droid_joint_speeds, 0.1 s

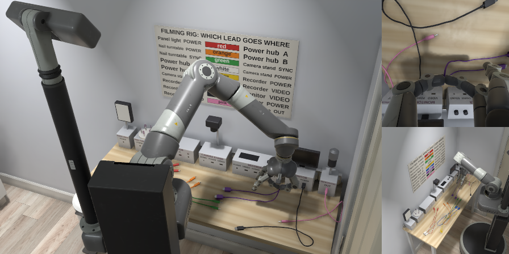R joints 13 65 -51 103 -90 -60 17, 418 -414 106, 8 2 -100, 23 97 4, 0, tips 0 -12 158, 30 95 176, 0 7 160, -30 95 177. Torso joints 857. Base. Camera -809 -318 1312, 79 17 -59, 16 -99 -6

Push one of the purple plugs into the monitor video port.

[0.35, 0.35, 0.13, -0.41, 0.11, 0.01, -0.08, 1.00, 0.000, 0.000, 0.000, 0.000, 0.000, 0.000, 0.000, 0.000, 0.000, 0.000, 0.000, 0.000, 0.012, 0.000, 0.000, 0.00]
